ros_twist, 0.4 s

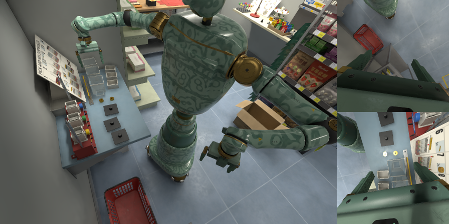R 314 -546 1041, 9 26 -96, 94 -33 0, 110. L 295 357 1025, 0 -1 -100, -34 94 -1, 110. Base. Camera 679 347 1680, -52 -37 -77, -68 73 10

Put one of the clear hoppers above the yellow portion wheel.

right_twist: {linear: {x: -0.002, y: -0.035, z: 0.000}, angular: {x: -0.01, y: 0.02, z: -0.17}}
right_gripper: {position: 0.110}
left_twist: {linear: {x: 0.000, y: 0.000, z: 0.000}, angular: {x: 0.00, y: 0.00, z: 0.00}}
left_gripper: {position: 0.110}
cmd_vel: {linear: {x: 0.000, y: 0.000}, angular: {z: 0.000}}
